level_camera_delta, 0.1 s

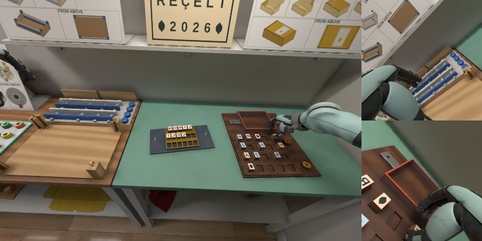R 405 454 402, -1 100 0, -4 0 100, 29, tips 13 18 104, 20 60 105, 5 60 106. L -353 180 273, 0 100 0, 13 0 -99, 81, tips 13 10 103, 18 -89 104, 3 -90 105. Base. Camera 509, 2 70 71, 100 -3 0

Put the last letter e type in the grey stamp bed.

R520501500500501499500t500500500i500500500m500500500 L500500500 B500500500
